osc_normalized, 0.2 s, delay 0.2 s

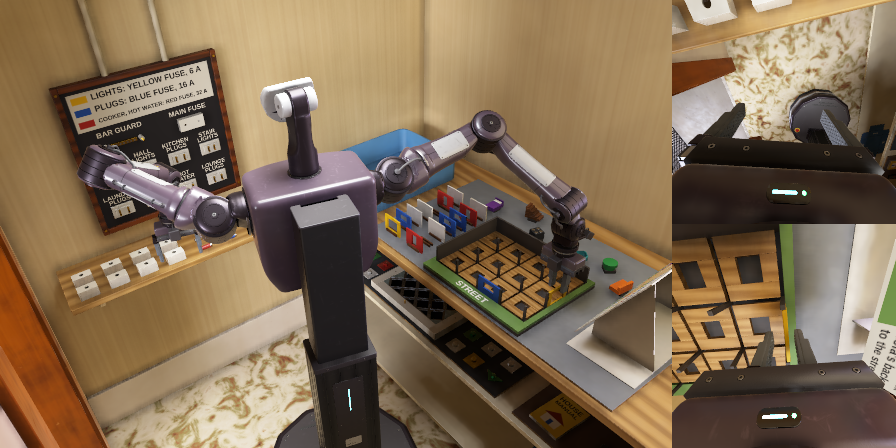R -72 -672 90, -1 0 -100, -96 -28 1, 29. L 443 350 151, 0 0 -100, 0 -100 0, 110. Base. Camera -1098 226 1189, 80 -20 -56, -30 -95 -8

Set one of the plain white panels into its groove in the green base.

[0.202, 0.051, 0.037, -0.005, 0.003, 0.140, 0.47, 0.000, 0.000, 0.000, 0.000, 0.000, 0.000, -1.00, 0.000, 0.000, 0.000]
